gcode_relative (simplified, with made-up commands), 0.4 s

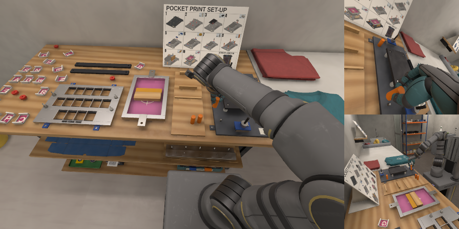R 391 13 124, 0 0 -100, 64 -77 -1, 11, tips 13 27 104, 18 50 105, 3 51 105. Base. Head 3 54. Camera 12 162 542, 58 3 -81, 5 -100 0

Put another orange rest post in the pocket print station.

G91 G1 X88.2 Y-69.3 Z0.3 A-0.6 B-0.6 C0.0 S0.0
M100 (middle) -0.3 -1.3 -0.2
